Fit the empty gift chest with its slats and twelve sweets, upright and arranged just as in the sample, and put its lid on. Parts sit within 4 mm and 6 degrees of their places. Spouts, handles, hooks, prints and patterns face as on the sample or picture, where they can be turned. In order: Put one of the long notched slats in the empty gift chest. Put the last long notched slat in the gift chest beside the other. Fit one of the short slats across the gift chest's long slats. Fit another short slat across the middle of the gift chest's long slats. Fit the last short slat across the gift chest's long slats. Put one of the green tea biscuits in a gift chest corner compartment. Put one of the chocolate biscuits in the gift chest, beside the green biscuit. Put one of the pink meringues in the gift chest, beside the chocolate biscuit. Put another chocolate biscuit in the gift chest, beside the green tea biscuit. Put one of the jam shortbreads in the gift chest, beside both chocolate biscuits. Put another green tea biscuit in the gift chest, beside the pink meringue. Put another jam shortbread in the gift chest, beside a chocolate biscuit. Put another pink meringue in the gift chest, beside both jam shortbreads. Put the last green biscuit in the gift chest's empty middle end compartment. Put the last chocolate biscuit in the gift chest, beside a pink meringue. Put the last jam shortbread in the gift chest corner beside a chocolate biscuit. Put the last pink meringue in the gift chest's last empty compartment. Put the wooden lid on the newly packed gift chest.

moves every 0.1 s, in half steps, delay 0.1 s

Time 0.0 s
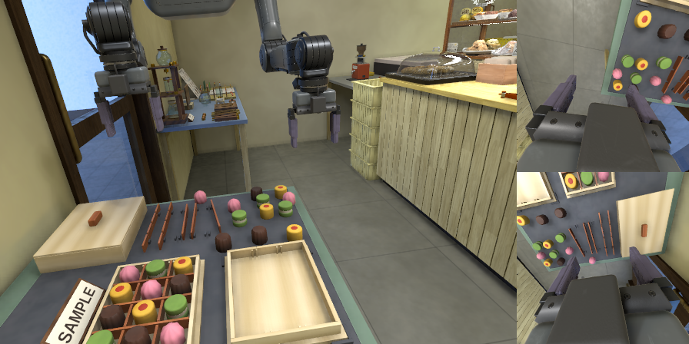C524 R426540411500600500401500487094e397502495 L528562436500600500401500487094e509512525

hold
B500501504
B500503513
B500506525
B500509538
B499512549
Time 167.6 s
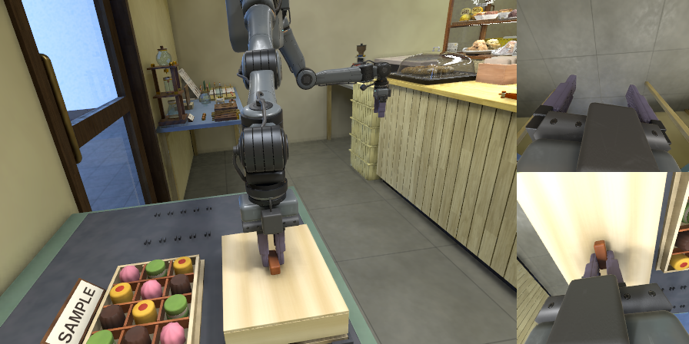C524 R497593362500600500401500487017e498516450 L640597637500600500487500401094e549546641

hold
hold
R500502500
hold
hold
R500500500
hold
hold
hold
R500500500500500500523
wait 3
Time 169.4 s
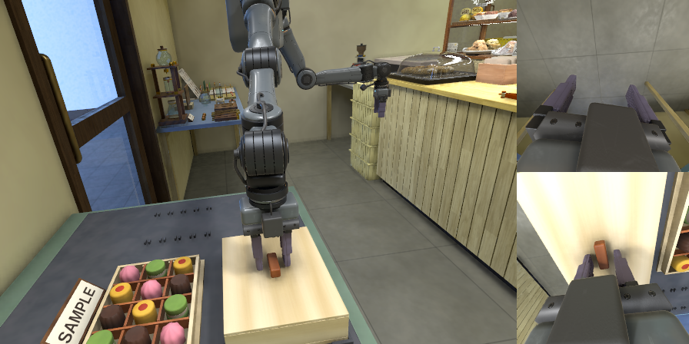C524 R497594362500600500401500487040e498515449 L640597637500600500487500401094e549546641

R491452505
R483436514
R465442527
R450460541
R448476542
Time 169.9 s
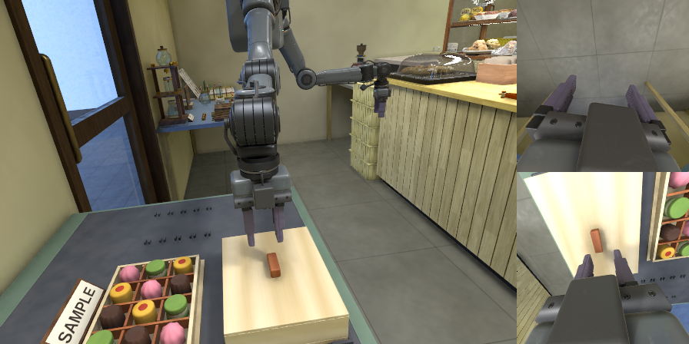C524 R493581365500600500401500487040e496523455 L640597636500600500487500401094e549546641

R461486532
R479492516
R492498507
hold
hold
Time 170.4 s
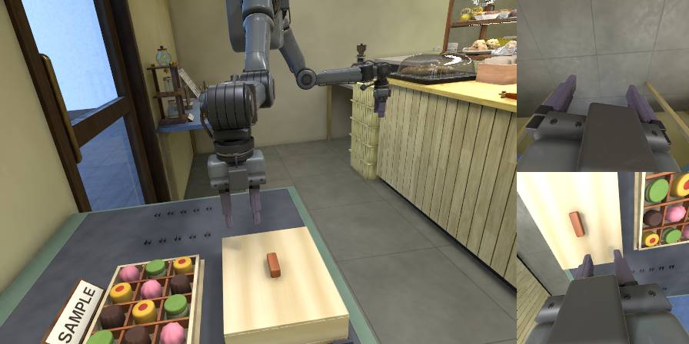C524 R484577372500600500401500487040e493529461 L640597637500600500487500401094e549546641

hold
hold
hold
hold
hold
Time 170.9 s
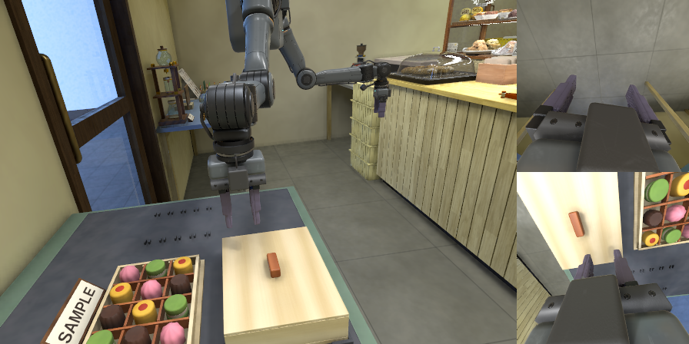C524 R484577372500600500401500487040e493529461 L640597637500600500487500401094e549546641

hold
hold
hold
hold
hold
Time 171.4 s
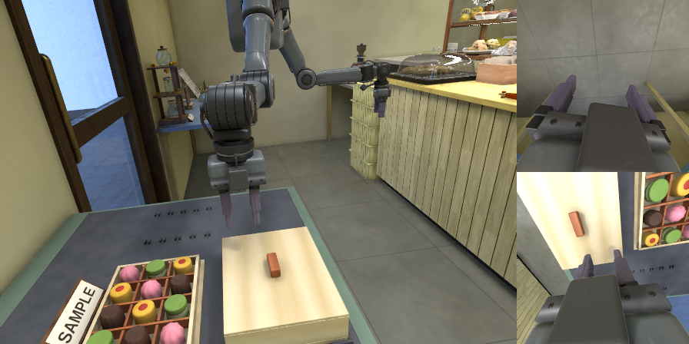C524 R484577372500600500401500487040e493529461 L640597637500600500487500401094e549546641

done
